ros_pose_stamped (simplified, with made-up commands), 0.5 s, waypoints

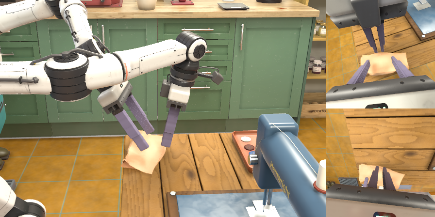R 580 -190 838, -20 6 -98, -28 -96 0, 15. L 527 -172 843, 50 -17 -85, -32 -95 -1, 82. Camera 389 -1086 1325, 18 90 -40, 98 -20 0
right_pose: {position: {x: 0.5801, y: -0.1895, z: 0.8383}, orientation: {x: -0.984, y: 0.141, z: 0.104, w: 0.017}}
right_gripper: {position: 0.0153}
left_pose: {position: {x: 0.5268, y: -0.1725, z: 0.8435}, orientation: {x: 0.948, y: -0.156, z: 0.273, w: 0.042}}
left_gripper: {position: 0.0820}

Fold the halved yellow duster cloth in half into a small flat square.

right_pose: {position: {x: 0.5727, y: -0.1781, z: 0.8201}, orientation: {x: -0.983, y: 0.130, z: 0.124, w: 0.019}}
left_pose: {position: {x: 0.5379, y: -0.1672, z: 0.8266}, orientation: {x: 0.948, y: -0.158, z: 0.273, w: 0.043}}
left_gripper: {position: 0.0854}
